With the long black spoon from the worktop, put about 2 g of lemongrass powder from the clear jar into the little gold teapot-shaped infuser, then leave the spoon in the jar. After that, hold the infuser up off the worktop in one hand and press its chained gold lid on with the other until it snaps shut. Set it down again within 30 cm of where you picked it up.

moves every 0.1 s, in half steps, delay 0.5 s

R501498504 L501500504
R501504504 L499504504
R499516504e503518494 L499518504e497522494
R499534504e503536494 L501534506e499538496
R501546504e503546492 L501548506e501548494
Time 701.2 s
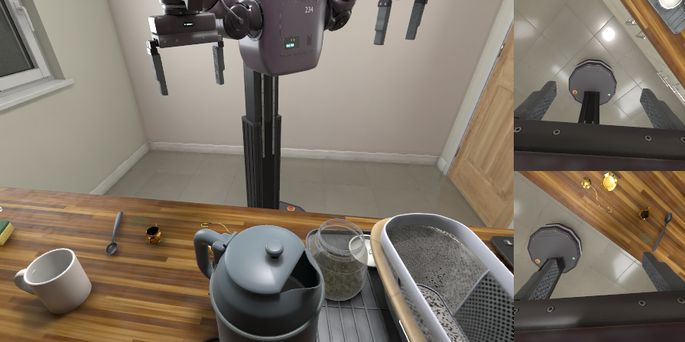C533 R468538388500600500416500446110e439460459 L582524423500600500416500446110e587458503

R502544502e503544492 L501546504e499548494
R502542502e503542494 L501544504e497546494
R499538504e503540494 L501540504e495544495
R499534506e504538497 L499534506e493542495
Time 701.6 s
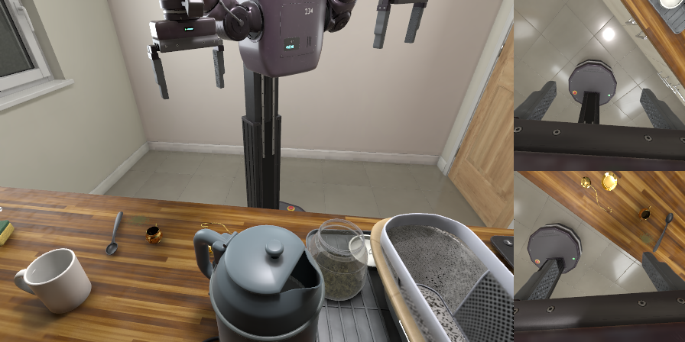C533 R468543388500600500416500446110e439464459 L582529424500600500416500446110e588462503

R499520504e510532499 L499522506e484538496
R499506504
R501498504
L501498504
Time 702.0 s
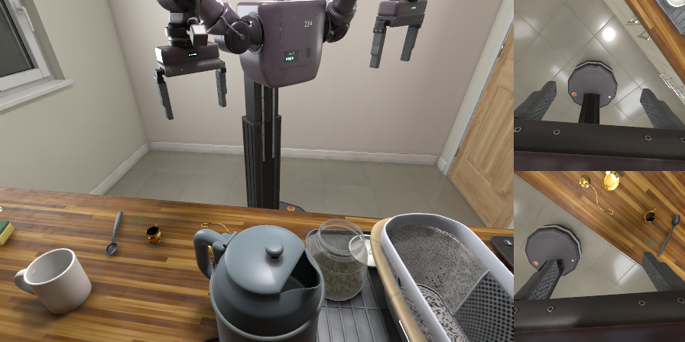C533 R468553388500600500416500446110e439474458 L582539423500600500416500446110e589471502

hold
hold
R496500501498496500460
R490502501498492500460
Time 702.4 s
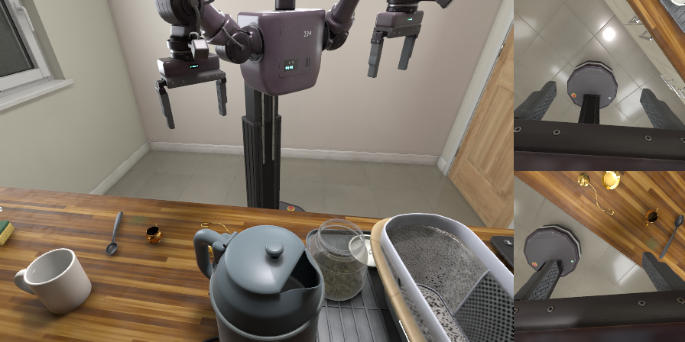C533 R468556388500600500416500446110e439478459 L582542423501600500416500446110e587476503

R480504497498484498460
R471504492497476496500
R463506489497470496460
R459508489496466498460
R459506489495466495468
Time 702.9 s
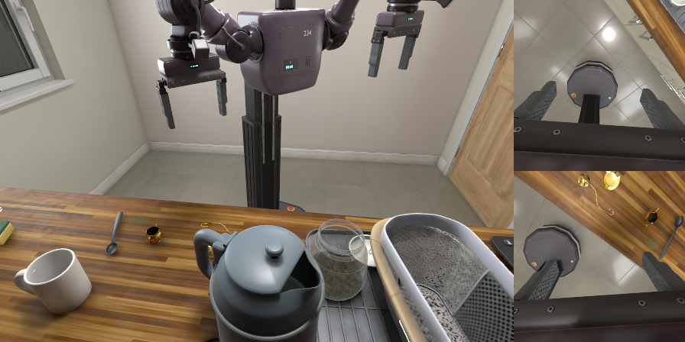C533 R467556388500600499417500444110e439478459 L582542423500600500416500446110e587476503

R459506489495466495500
R457508491495464495500
R457508489495464495500
R457508489494466497500
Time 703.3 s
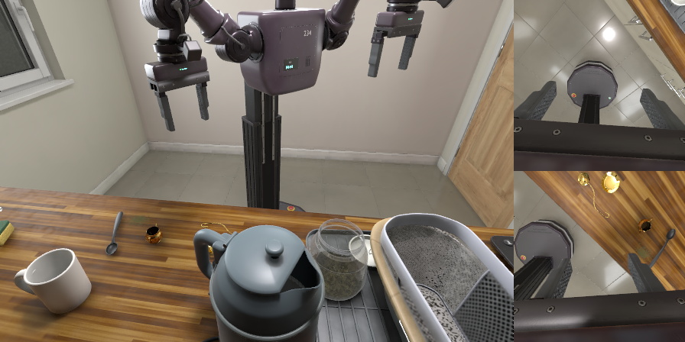C533 R460558385503600498430501429070e437479461 L582542423500600500416500446110e587476503

R459508489496466498500
R459508491497464496500
R461508491497464496500
R463512493496466498500
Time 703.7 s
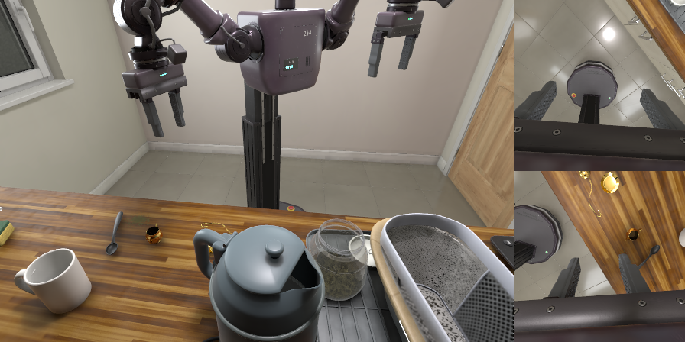C533 R451560382508600496452501412038e435480462 L582542423500600500416500446110e587476503

R464514495494466497500
R466516498496464498500
R468516498496464498500
R470518500496466498500
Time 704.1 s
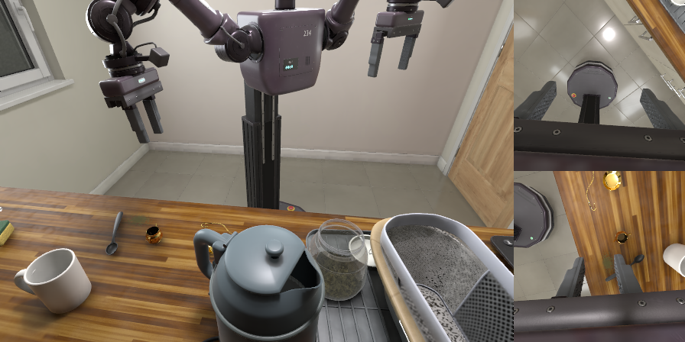C533 R441562379513599496477499403038e435481460 L582542423500600500416500446110e587476503

R473522503498466500500
R475524505498464502500
R477526505498464500500
R479528507498464500500
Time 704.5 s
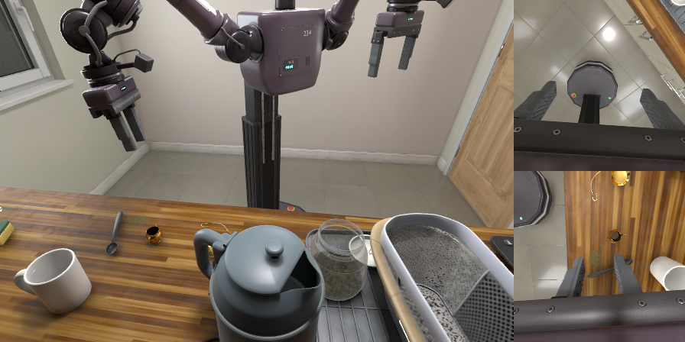C533 R433566377516599497504497400038e436482457 L582542423500600500416500446110e587476503

R481530510498466502500
R482532512498466502500
R486534514500464502500
R484534514500464502500
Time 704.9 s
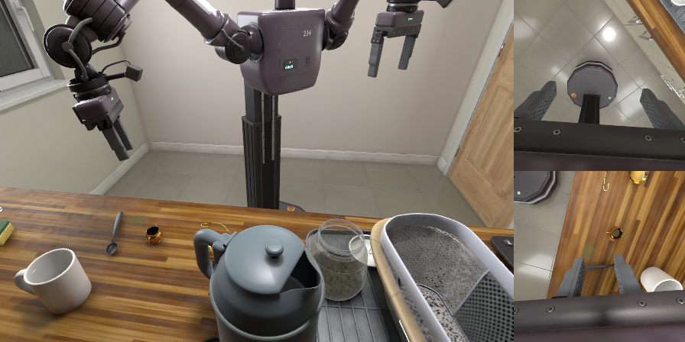C533 R427571377517599500531495405038e438483453 L582542423500600500416500446110e587476503

R484532512498464502500
R484532512498464502500
R484534512498466504500
R484534512498466504500
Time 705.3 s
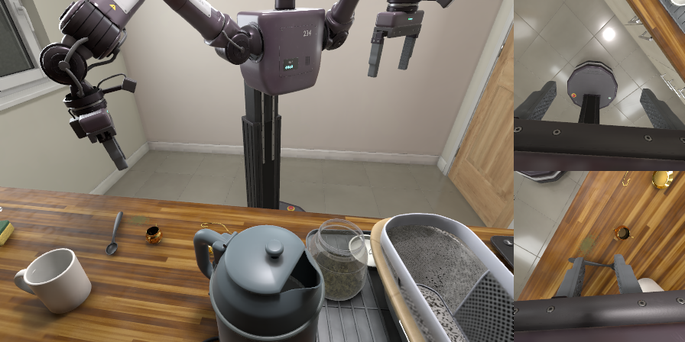C533 R423579378516599504555495417038e439484450 L582542423500600500416500446110e587476503

R484532512500464502500
R484532512500464502500
R484534512498464502500
R484534512498464502500
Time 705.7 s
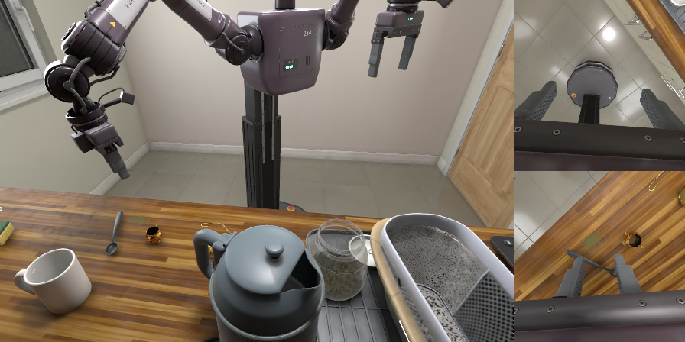C533 R419586380513599507576495435038e439486447 L582542423500600500416500446110e587476503

R482534512500466502500
R482532512500466502500
R484532512498464502500
R484532512498464504500
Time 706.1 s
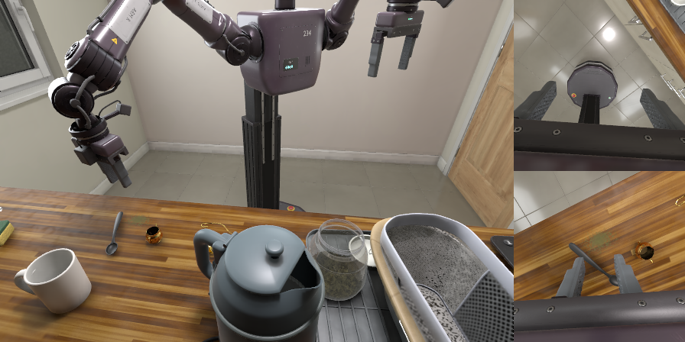C533 R416594382509599510591496459038e441488444 L582542423500600500416500446110e587476503

R482534512498466504500
R483532510498466502500e511520477
R485530510500466502500e511520477
R487524508500472502500e504518482
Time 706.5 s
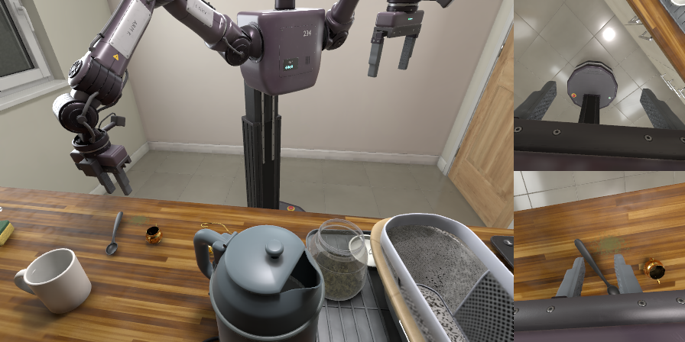C533 R412602384505599511599497485038e442491441 L582542423500600500416500446110e587476503

R491520507498478502500
R493514507498484500500
R497506506500492500500
R499500504
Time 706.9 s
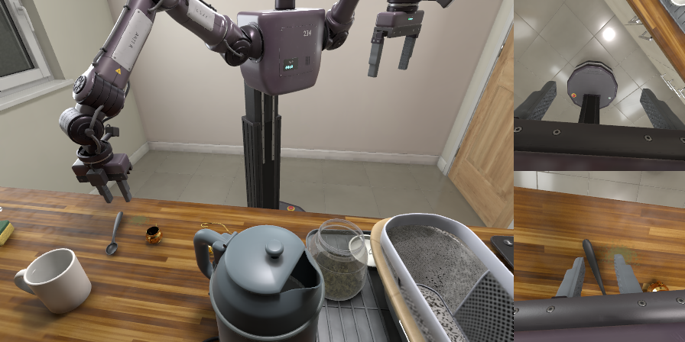C533 R408610386500599511599499512038e444494437 L582542423500600500416500446110e587476503

hold
hold
hold
hold
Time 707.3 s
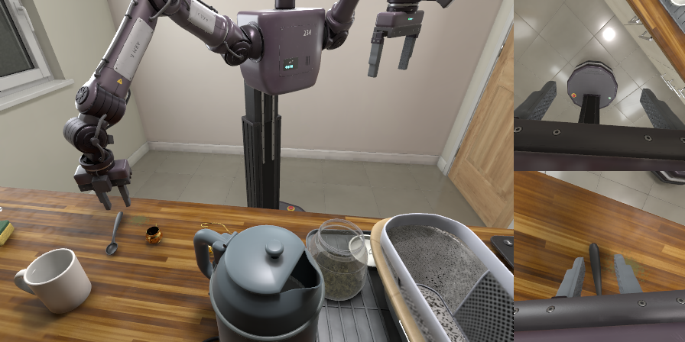C533 R406615387498599510596500527038e444496436 L582542423500600500416500446110e588475503

hold
R501496504
R501494506
hold
R499498504500498500500
hold
R500500502500500500494
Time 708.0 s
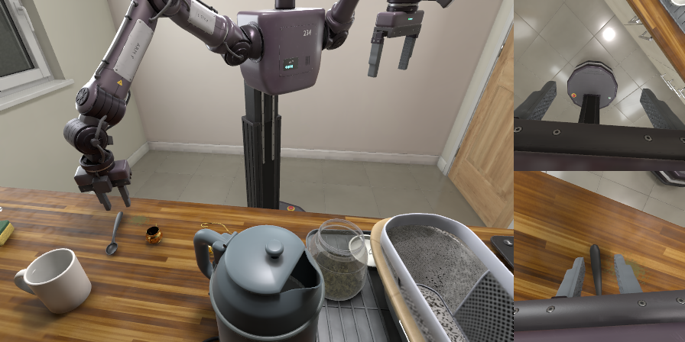C533 R406615387497599510596500527038e444496436 L582542423500600500416500446110e588475503

R498510504
R491524505
R492530503
R498528504
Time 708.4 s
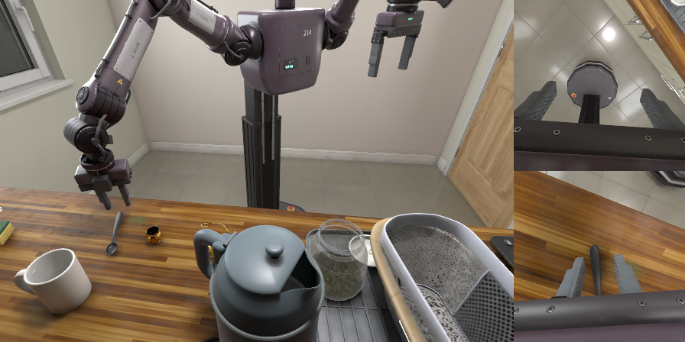C533 R406615387497599510596500528038e444496436 L582542423500600500416500446110e588475503

R499520504
R501516504
R502510502
R499504504
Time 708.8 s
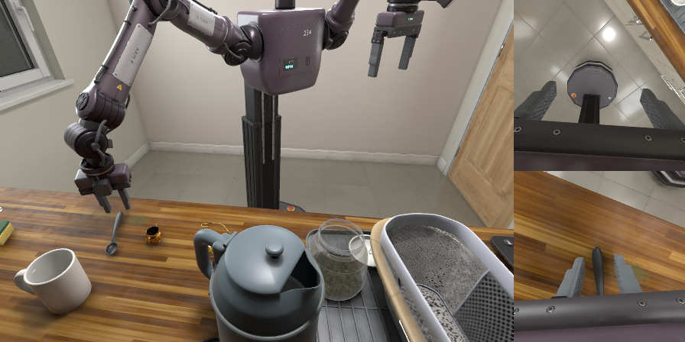C533 R404619387497599510596500528032e442500434 L582542423500600500416500446110e588475503

R499504504500500500468
hold
hold
hold
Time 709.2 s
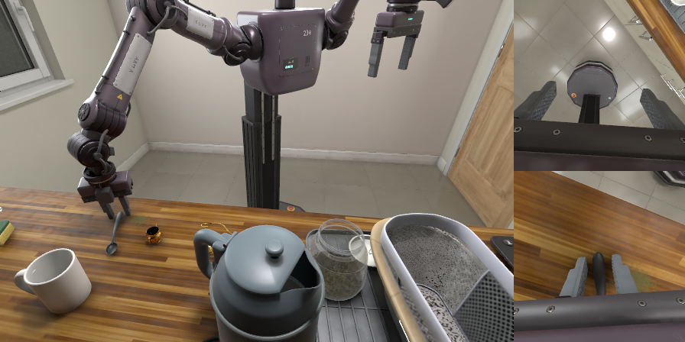C533 R404623387497599510596500528032e441502433 L582542424500600500416500446110e588475503

R501504504
hold
hold
hold
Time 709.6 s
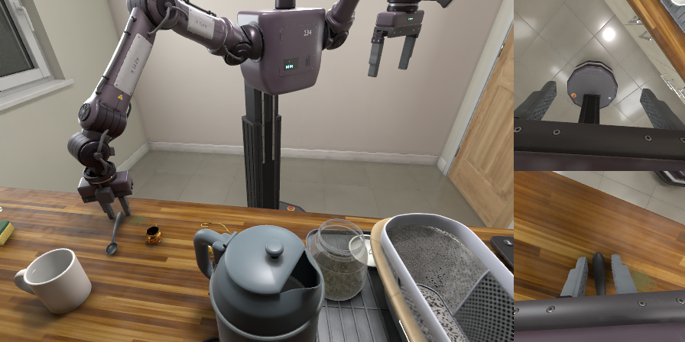C533 R404623387497599510596500528015e441503433 L582542424500600500416500446110e587475503

R509498505500502498500 L500500502498502500460
R518490504501504496500 L498502502498502500460
R530474504503508494500 L496504503496504501460
R542460505505514493500 L496506503494508501500
R554454507507518489500 L496508501492510501500
R562454506510520485500 L492510501492510501460
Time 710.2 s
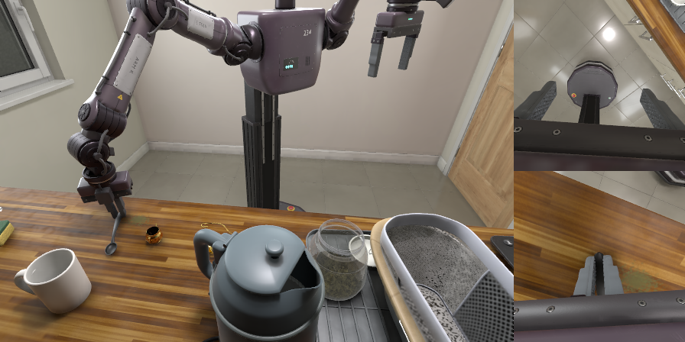C533 R404623387497599510596500527010e441502433 L582542423500600500416500446110e588475503

R566456500512522481500 L490510499490510503460
R571458499515524480500 L488510498490512503460
R573458497515526478500 L490510499492512501468
R573456495515526478500 L490510499492510501500
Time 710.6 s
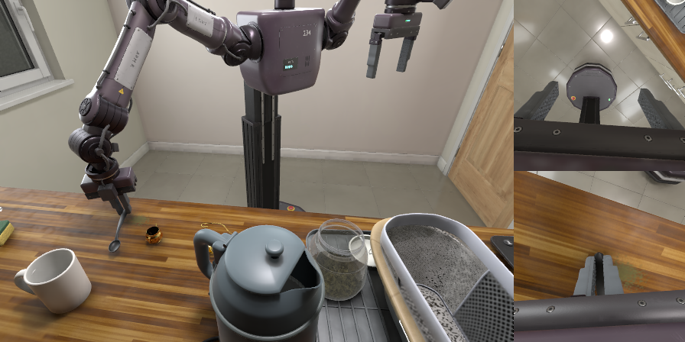C533 R411618388503599513598494519010e442497436 L581543423500600497413498450090e592475504

R571456495515524480500 L490510499490510501500
R571452493515524480500 L490510501490512501500
R572452491515526478500 L492510501492512503500
R570452489515526478500 L490510499492510503500
